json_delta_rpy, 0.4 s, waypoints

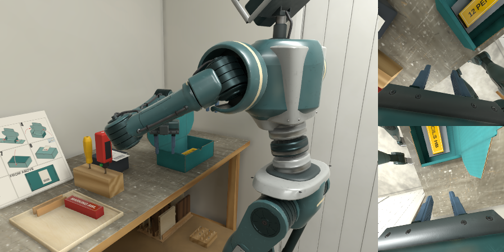R 500 -283 213, 0 0 -100, 99 16 0, 40. L 404 124 126, 1 0 -100, -72 -70 0, 50. Base. Camera -367 804 507, 66 -70 -27, -73 -69 0

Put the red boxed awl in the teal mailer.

{"right": {"position": {"x": -0.1, "y": 0.0, "z": 0.2}, "rotation": {"roll": -0.1, "pitch": 0.0, "yaw": 0.1}}, "left": {"position": {"x": -23.6, "y": 143.8, "z": -22.6}, "rotation": {"roll": 0.3, "pitch": 0.2, "yaw": 26.3}}, "base": {"forward": 0.1, "left": 0.0, "turn_left": 0.0}}
